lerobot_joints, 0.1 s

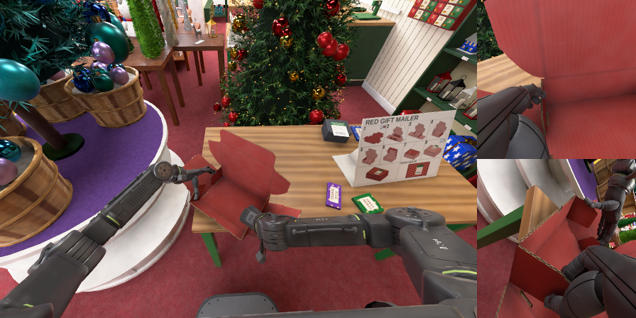R joints 44 40 -94 121 3 -64 38, 379 -67 56, 27 -25 -93, 61 79 -4, 0, tips 13 34 103, 18 43 105, 3 43 104, -11 36 101, -23 40 92. L joints 32 31 -43 74 81 -52 -3, 530 103 68, -31 -50 -81, -89 45 7, 81, tips 13 32 89, 17 -110 90, 3 -111 91, -11 -111 87, -26 -105 71. Torso joints 801. Base. Head -3 49. Camera 128 -5 688, 66 -3 -75, -5 -100 0
{"right_j1.pos": 43.9, "right_j2.pos": 40.4, "right_j3.pos": -94.4, "right_j4.pos": 121.0, "right_j5.pos": 2.9, "right_j6.pos": -64.4, "right_j7.pos": 38.1, "right_grip.pos": 0, "right_thumb_x.pos": 12.5, "right_thumb_y.pos": 33.9, "right_thumb_z.pos": 103.1, "right_index_x.pos": 17.6, "right_index_y.pos": 43.0, "right_index_z.pos": 105.4, "right_middle_x.pos": 2.8, "right_middle_y.pos": 43.4, "right_middle_z.pos": 103.8, "right_ring_x.pos": -10.9, "right_ring_y.pos": 36.4, "right_ring_z.pos": 100.7, "right_little_x.pos": -23.2, "right_little_y.pos": 40.2, "right_little_z.pos": 91.7, "left_j1.pos": 32.4, "left_j2.pos": 30.6, "left_j3.pos": -42.9, "left_j4.pos": 74.3, "left_j5.pos": 80.5, "left_j6.pos": -52.4, "left_j7.pos": -2.7, "left_grip.pos": 100, "left_thumb_x.pos": 12.9, "left_thumb_y.pos": 31.5, "left_thumb_z.pos": 88.6, "left_index_x.pos": 17.5, "left_index_y.pos": -110.4, "left_index_z.pos": 89.6, "left_middle_x.pos": 3.2, "left_middle_y.pos": -110.7, "left_middle_z.pos": 90.9, "left_ring_x.pos": -10.5, "left_ring_y.pos": -111.1, "left_ring_z.pos": 87.5, "left_little_x.pos": -25.9, "left_little_y.pos": -104.6, "left_little_z.pos": 70.5, "t1.pos": 800.5, "forward.pos": 0.0, "left.pos": 0.0, "turn_left.pos": 0.0, "pan.pos": -2.8, "tilt.pos": 48.7}

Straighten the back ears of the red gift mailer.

{"right_j1.pos": 47.1, "right_j2.pos": 43.8, "right_j3.pos": -93.1, "right_j4.pos": 116.7, "right_j5.pos": 17.3, "right_j6.pos": -51.4, "right_j7.pos": 36.4, "right_grip.pos": 0, "right_thumb_x.pos": 18.9, "right_thumb_y.pos": 71.5, "right_thumb_z.pos": 77.4, "right_index_x.pos": 15.0, "right_index_y.pos": 16.8, "right_index_z.pos": 90.6, "right_middle_x.pos": 4.8, "right_middle_y.pos": 32.1, "right_middle_z.pos": 97.9, "right_ring_x.pos": -9.6, "right_ring_y.pos": 33.1, "right_ring_z.pos": 98.7, "right_little_x.pos": -23.2, "right_little_y.pos": 40.2, "right_little_z.pos": 91.7, "left_j1.pos": 33.1, "left_j2.pos": 30.0, "left_j3.pos": -43.8, "left_j4.pos": 72.7, "left_j5.pos": 79.9, "left_j6.pos": -53.9, "left_j7.pos": -1.3, "left_grip.pos": 100, "left_thumb_x.pos": 12.8, "left_thumb_y.pos": 31.6, "left_thumb_z.pos": 88.8, "left_index_x.pos": 5.5, "left_index_y.pos": -93.3, "left_index_z.pos": 97.3, "left_middle_x.pos": 3.5, "left_middle_y.pos": -110.6, "left_middle_z.pos": 91.3, "left_ring_x.pos": -10.6, "left_ring_y.pos": -111.3, "left_ring_z.pos": 87.5, "left_little_x.pos": -26.2, "left_little_y.pos": -105.2, "left_little_z.pos": 69.3, "t1.pos": 799.8, "forward.pos": 0.0, "left.pos": 0.1, "turn_left.pos": 0.0, "pan.pos": -2.8, "tilt.pos": 48.7}
